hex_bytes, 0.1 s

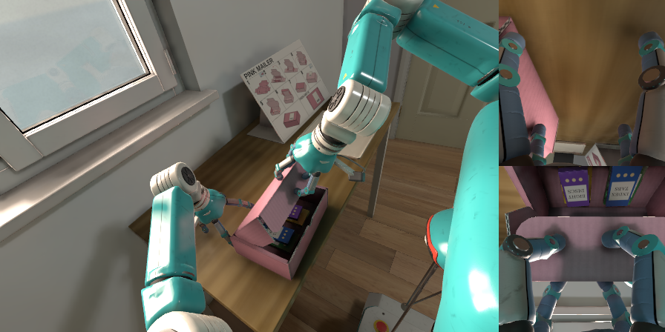R 27 366 403, -47 83 31, -87 -40 -28, 48, tips 0 -30 122, 35 0 123, 0 31 123, -31 0 123. L -159 491 413, 26 93 27, -94 31 -15, 126, tips 0 73 124, 73 0 123, 0 -73 123, -73 0 123. Base. Camera 1273, -13 61 78, 98 20 0

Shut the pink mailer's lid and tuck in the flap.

8327E28147C77BD7FE9B280080080080080080080080A7F17EF800802800800800800800800000800800800800800800800800800800800800800800800
